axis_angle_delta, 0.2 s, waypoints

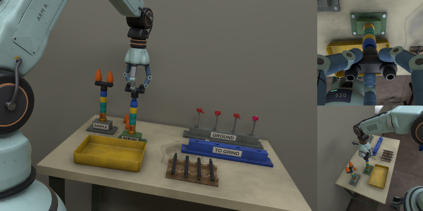R 480 -187 231, -2 -2 -100, -53 -85 3, 29, tips 0 -21 146, 19 11 146, -22 12 147. Base. Camera -429 -356 469, 95 8 -31, 11 -99 10

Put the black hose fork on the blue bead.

position: 0.0 0.0 -1.3; rotation: 0.20 -0.78 -0.59 0.3; gripper: 1.5; thumb: 0.0 0.3 -0.2; index: -0.5 0.0 -0.2; middle: 0.8 -0.4 -0.3
base: 0.0 0.0 0.0
